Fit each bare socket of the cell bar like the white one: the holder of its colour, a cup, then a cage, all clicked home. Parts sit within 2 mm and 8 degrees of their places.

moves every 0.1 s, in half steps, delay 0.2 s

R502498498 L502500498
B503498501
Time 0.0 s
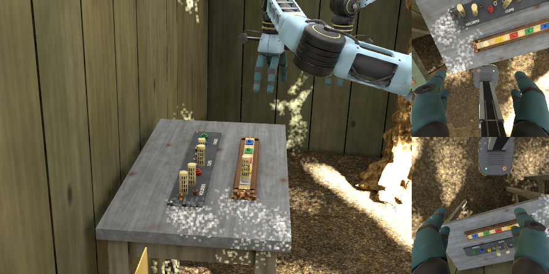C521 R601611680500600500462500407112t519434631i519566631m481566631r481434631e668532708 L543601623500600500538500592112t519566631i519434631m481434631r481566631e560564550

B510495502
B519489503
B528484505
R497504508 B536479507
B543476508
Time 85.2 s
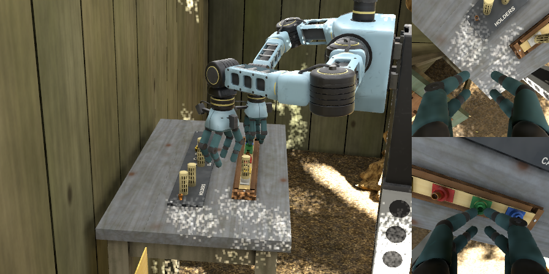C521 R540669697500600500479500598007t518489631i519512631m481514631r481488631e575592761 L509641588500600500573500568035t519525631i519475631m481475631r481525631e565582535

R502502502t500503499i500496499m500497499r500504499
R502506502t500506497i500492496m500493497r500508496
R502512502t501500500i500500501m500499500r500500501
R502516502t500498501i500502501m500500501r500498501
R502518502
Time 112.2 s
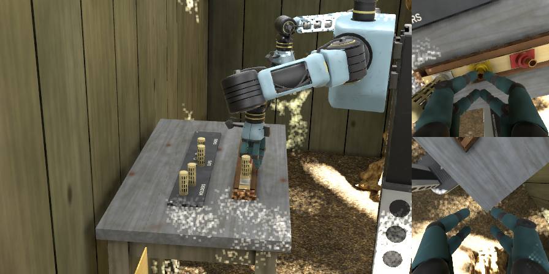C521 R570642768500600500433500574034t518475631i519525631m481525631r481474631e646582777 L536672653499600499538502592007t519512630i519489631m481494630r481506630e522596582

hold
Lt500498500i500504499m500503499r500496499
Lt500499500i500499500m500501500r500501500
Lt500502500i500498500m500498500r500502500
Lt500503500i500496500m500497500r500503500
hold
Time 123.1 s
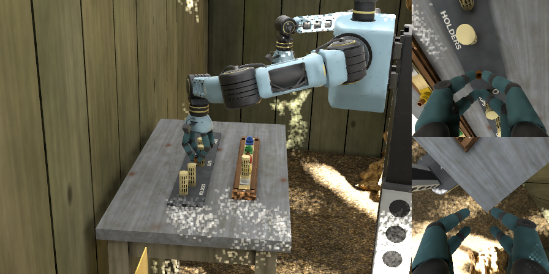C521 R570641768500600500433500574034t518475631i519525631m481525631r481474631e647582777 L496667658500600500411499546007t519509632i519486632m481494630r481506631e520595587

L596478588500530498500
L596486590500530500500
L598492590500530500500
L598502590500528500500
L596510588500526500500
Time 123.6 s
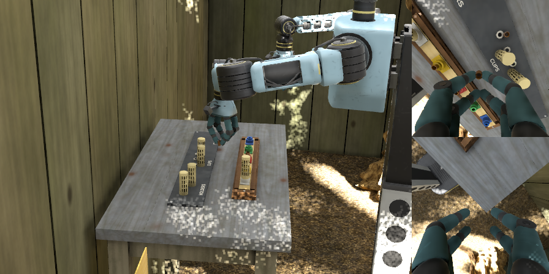C521 R570642768500600500433500574034t518475631i519525631m481525631r481474631e646582777 L515661677500600500422500563007t519509632i519486632m481494630r481506631e519594601

L590524582502524500500
L581534573502520500500
L561540555502516500500
L541538535502512500500
L522526516
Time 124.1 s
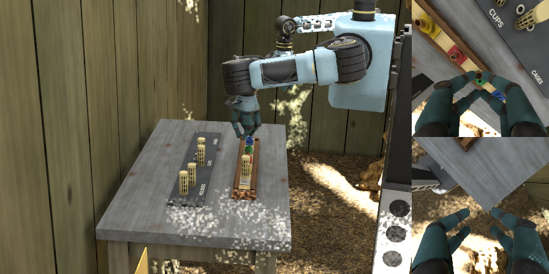C521 R570642768500600500433500574034t518475631i519525631m481525631r481474631e646582777 L535664696500600499436501577007t519509632i519486632m481494630r481506631e524598623

L510514505
hold
hold
hold
hold
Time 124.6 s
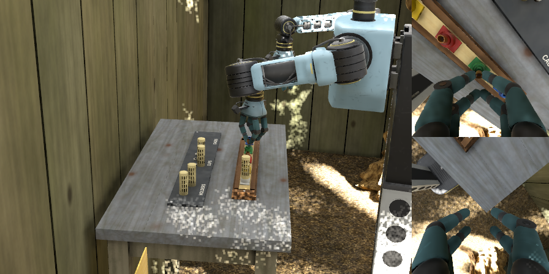C521 R570642768500600500433500574034t518475631i519525631m481525631r481474631e646582777 L539669700500600500439500579007t519509632i519486632m481494630r481506631e525600625

hold
L502502496
L502506496
L502508498502500500500
L502508498
L502508498
L502508498
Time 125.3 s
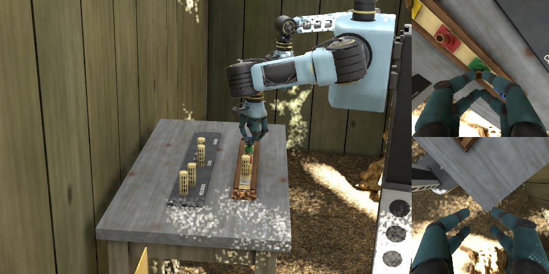C521 R570642768500600500433500574034t518475631i519525631m481525631r481474631e646582777 L539670700500600500439500579007t519509632i519486632m481494630r481506631e525600625

L500510498
L500508498
L502506498
hold
hold
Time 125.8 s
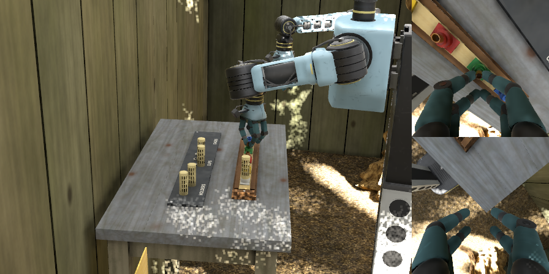C521 R570642768500600500433500574034t518475631i519525631m481525631r481474631e646582777 L539672700500600501439500579007t519509632i519486632m481494630r481506631e526601625

Lt500497499i500506499m500503499r500497499
Lt500499500i500499500m500501500r500501500
Lt500502500i500498500m500498500r500502500
Lt500504500i500496500m500496500r500504500
Lt500508499i500494499m500493500r500507500
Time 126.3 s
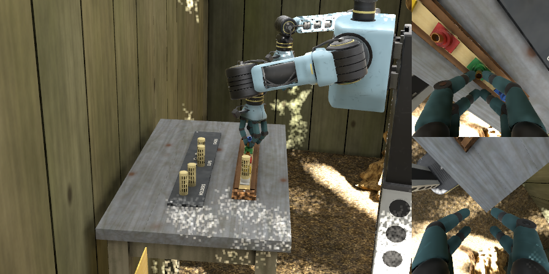C521 R570642768500600500433500574034t518475631i519525631m481525631r481474631e646582777 L539672700500600501439499579009t519509632i519485632m481493631r481507631e526601625

Li500494499m500493500r500507500
Lt500504499i500498499
Lt500501500i500503500r500503500
Lt500499500i500505500r500502500
hold
hold
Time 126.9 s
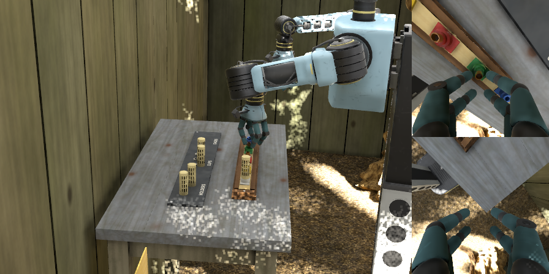C521 R570642768500600500433500574034t518475631i519525631m481525631r481474631e646582777 L539672700500600501439500579020t519517631i519481631m481485631r481515631e526601625

hold
L502494496
L501488494
L501484494
L501480494
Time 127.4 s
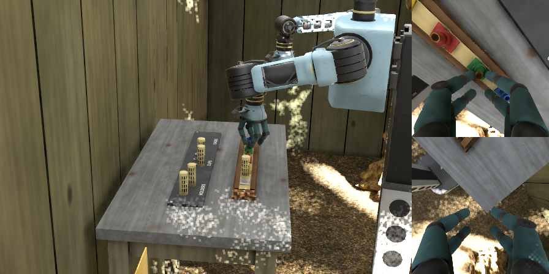C521 R570642768500600500433500574034t518475631i519525631m481525631r481474631e646582777 L539672700500600501439500579016t519516631i519484631m481485631r481516631e526601625

L502482496
L502486496
L502490498498500498500
hold
hold
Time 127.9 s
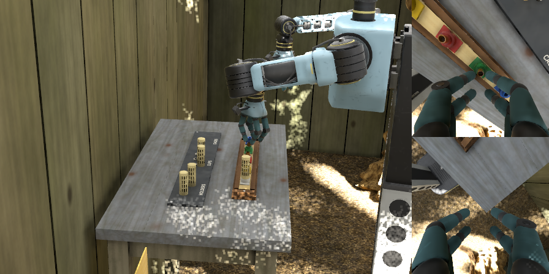C521 R570642768500600500433500574034t518475631i519525631m481525631r481474631e646582777 L539669699500600501439499579016t519516631i519484631m481485631r481516631e525600624

L502498498500500500500
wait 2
L502500498t500495500i500505500m500504500r500495500
hold
L504502498t500495500
Lt500495500i500505500m500504500r500495500
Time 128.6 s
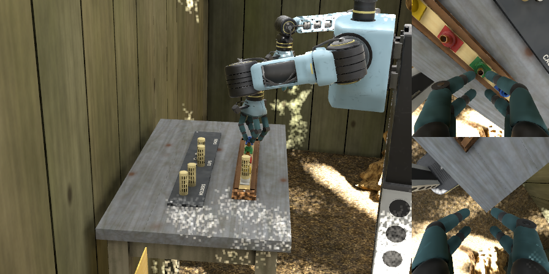C521 R570642768500600500433500574034t518475631i519525631m481525631r481474631e646582777 L539668699501600500439501579012t519514631i519486631m481486631r481514631e525600625

L502502498t500495500i500505500m500504500r500495500
L502502498t500495500i500505500m500504500
L502506498t500495500i500505500m500504500r500495500
L502510498t500497500i500504500m500504500
L502514496t500498499i500502499m500501500r500499499
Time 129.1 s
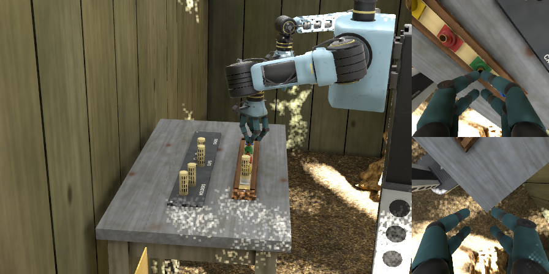C521 R570642768500600500433500574034t518475631i519525631m481525631r481474631e646582777 L540669699501600500439501579000t519507631i519492631m481492631r481507631e525600625

L502518496t500493497i500510495m500508496r500491496
L502522496t500489494i500517491m500515492r500484491
L502526496t500486494i500521489m500519490r500480490
hold
Lr500482490
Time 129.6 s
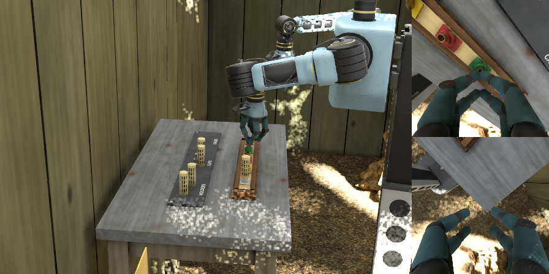C521 R571641768500600500433500574034t518475631i519525631m481525631r481474631e646582777 L540670699500600500439500579000t519505630i519494631m481494630r481505630e525600626

hold
hold
L502506496t500489495i500517491m500515492r500485491
L502486496502496496500t500499498i500506496m500504496r500496496
L497460494502484496500t500510500i500492500m500492500r500510500
L493434493502468498500t500514501i500487501m500487501r500514501
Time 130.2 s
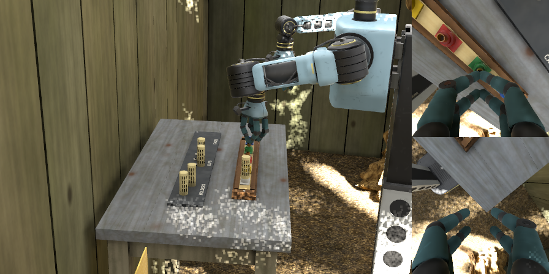C521 R571642768500600500433500574034t518475631i519525631m481525631r481474631e646582777 L540670699499600499439500579000t519505630i519494631m481494630r481505630e525600626

L489424489502458500500
L482428483500452500500m500492501
L474438480500450500500
L466448477500450498500
L460462473500450500500
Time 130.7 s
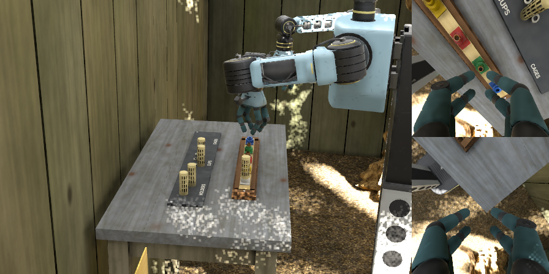C521 R570641768500600500433500574034t518475631i519525631m481525631r481474631e646582777 L538659698500600500424500565020t519518631i519482631m481482631r481517631e523596623

L455474472500450500500
L453484470500450500500
L453492468500450500500
L453496468500450500500
L453498470500452500500
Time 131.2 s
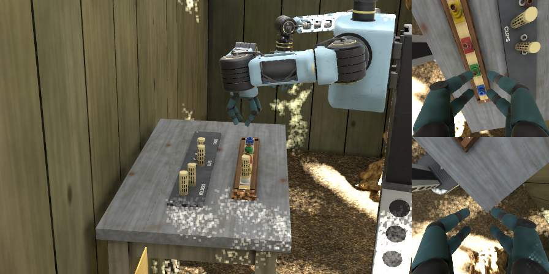C521 R570642768500600500433500574034t518475631i519525631m481525631r481474631e646582777 L529651693500600501406500534022t519519631i519481631m481481631r481519631e521593617

L453500470500450500500
L455500470500450500500
L455500470500450500500
L455500470500450500500
L457500472500450500500
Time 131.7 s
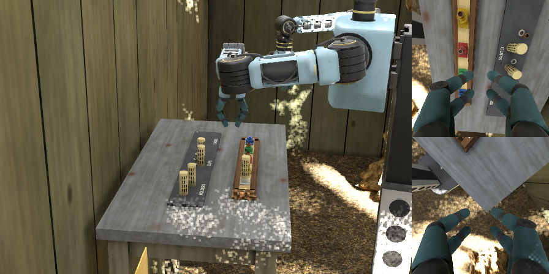C521 R570642768500600500433500574034t518475631i519525631m481525631r481474631e646582777 L519651688501600501400501499022t519519631i519481631m481481631r481519631e519593610

L457500472500450500500
L455498472500450500500
L455498470500452500500
L455498470500452500500
L455500470500450502500
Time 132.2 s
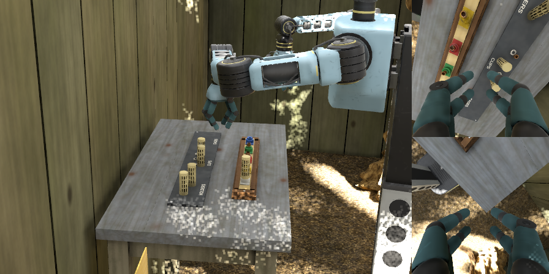C521 R570642768500600500433500574034t518475631i519525631m481525631r481474631e646582777 L509651682501600501408501460022t519519631i519481631m481481631r481519631e519593605

L455500470500450502500
L453500470500450500500
L453500470500450500500
L451500468500450500500
L451502468500450500500
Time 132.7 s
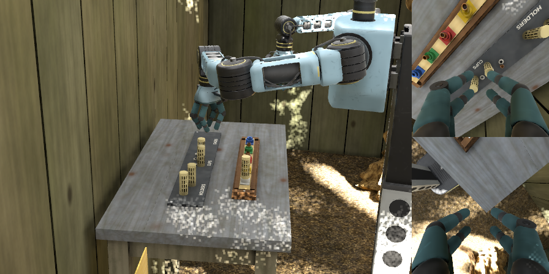C521 R570642768500600500433500574034t518475631i519525631m481525631r481474631e647582777 L500651677500600501425501433022t519519631i519481631m481481631r481519631e519593602

L451508466500450500500
L453518468500450500500
L453530468500450500500
L459544471498450500500
L466558477498452502500
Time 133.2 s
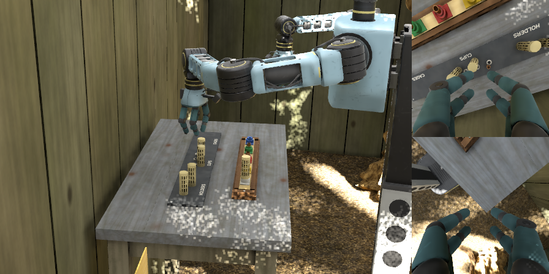C521 R570642768500600500433500574034t518475631i519525631m481525631r481474631e647582777 L489653670500600501457501410022t519519631i519481631m481481631r481519631e519594599

L477576484500460502500
L487588489500470502500
L495586494
L500572496
L502544498
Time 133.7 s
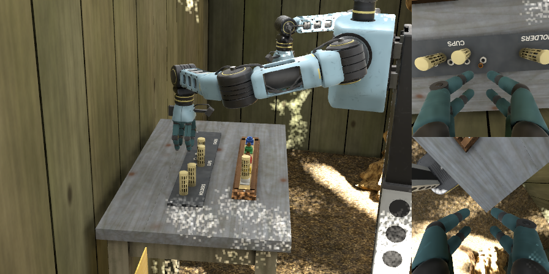C521 R570642768500600500433500574034t518475631i519525631m481525631r481474631e647582777 L483667667500600500485500401022t519519631i519481631m481481631r481519631e521601601

hold
L502506498
hold
hold
L502500498500498500500
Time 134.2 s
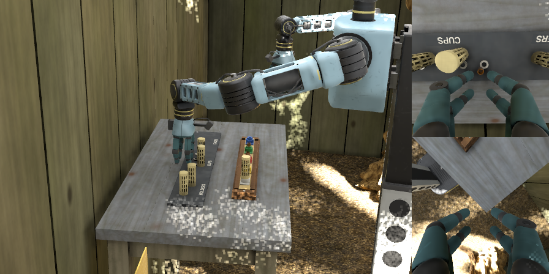C521 R570642768500600500433500574034t518475631i519525631m481525631r481474631e647582777 L483674667500600500487500401022t519519631i519481631m481481631r481519631e521603602

hold
hold
hold
L502514498
L500526498
L500530498
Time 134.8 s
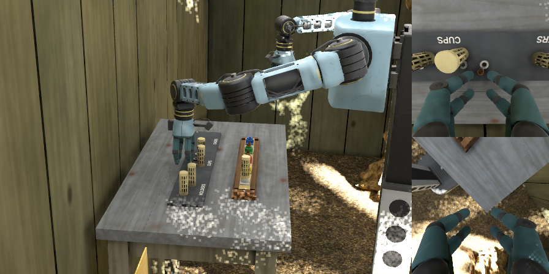C521 R570642768500600500433500574034t518475631i519525631m481525631r481474631e647582777 L483675667500600500488500401022t519519631i519481631m481481631r481519631e521603602

L500522498
L502512498
hold
hold
hold
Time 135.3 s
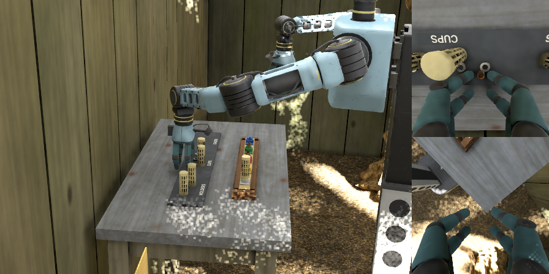C521 R570642768500600500433500574034t518475631i519525631m481525631r481474631e647582777 L482679667500600500488500401022t519519631i519481631m481481631r481519631e522605604

Lt500495500i500506500m500505500r500495500
hold
Lt500494500r500494500
Lt500494500i500506500m500505500r500494500
Lt500497500i500506500m500505500r500494500
L502500498t500500499i500501500m500505500r500494500
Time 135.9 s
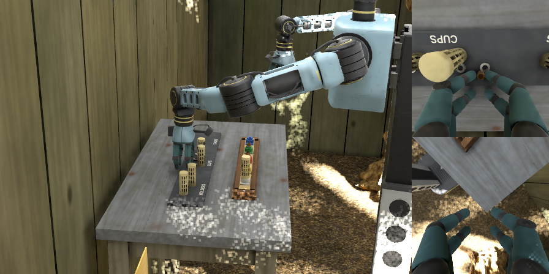C521 R570642768500600500433500574034t518475631i519525631m481525631r481474631e647582777 L482680667500600500488500401012t519514631i519486631m481485631r481514631e522605604

L502500498m500505500r500494500
Li500500499m500505500r500494500
Lm500505500
Li500504499m500501500r500498499
Lt500496499i500509497m500506497r500494497
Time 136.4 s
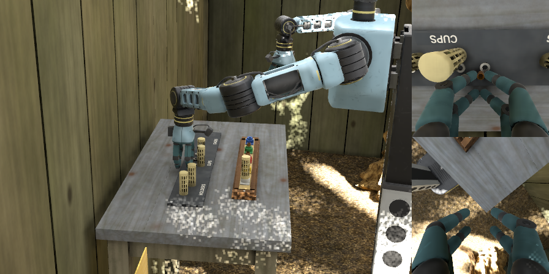C521 R570642768500600500433500574034t518475631i519525631m481525631r481474631e647582777 L483680667500600500488500401011t519514631i519487632m481491631r481507631e522605604

Lt500494498i500510496m500508496r500492495
Lr500492496
Li500508497
hold
Lt500496499i500505499m500504498r500495498
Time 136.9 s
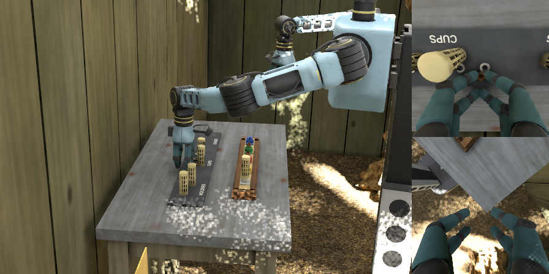C521 R570642768500600500433500574034t518475631i519525631m481525631r481474631e647582777 L482680667500600500488500401008t519514631i519490631m481493631r481505631e522605604

Li500504499r500496498
hold
hold
L502480498
L502456498500502500500
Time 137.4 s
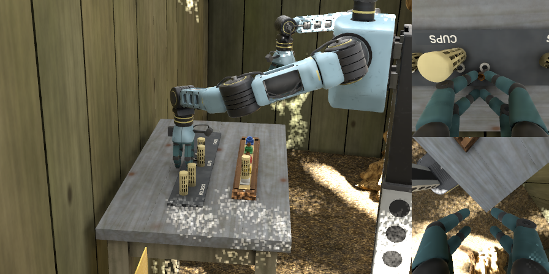C521 R570642768500600500433500574034t518475631i519525631m481525631r481474631e647582777 L482680667500600500488500401008t519513631i519489631m481493631r481505631e522605604

L502420498
L506392501500504500500
L523380516500508500500
L543384536500514500500e487448507
L568414562500520500500i500506498m500505498r500494498
